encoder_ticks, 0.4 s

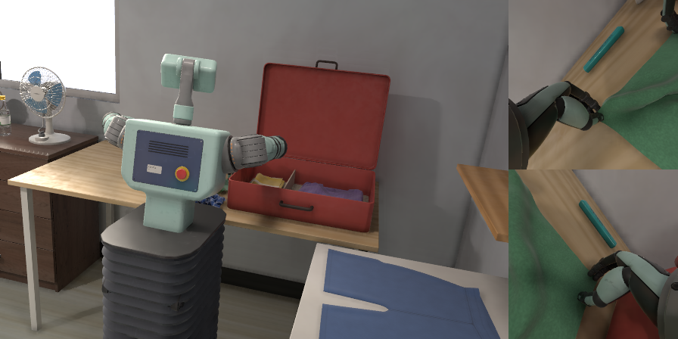R joints 89 27 -85 68 68 -62 82, 647 -1 15, 0 0 -100, 98 19 0, 32, tips 13 17 104, 18 61 105, 4 62 105. L joints 78 59 -75 92 68 -67 84, 629 213 44, 0 0 -100, -100 -2 0, 0, tips 14 -34 103, 18 -46 105, 3 -46 104. Torso joints 186. Base. Camera -1339 -609 748, 92 23 -31, 27 -96 8
3062,2355,1086,2827,2821,1338,2983,32,13,17,104,18,61,105,4,62,105,2938,2717,1196,3099,2818,1282,3006,0,14,-34,103,18,-46,105,3,-46,104,186,0,0,2048

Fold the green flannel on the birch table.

3059,2352,1085,2825,2817,1340,2984,31,13,18,104,18,61,105,3,61,106,2938,2716,1196,3097,2819,1283,3005,0,16,-58,91,16,-28,96,4,-39,101,186,0,0,2048
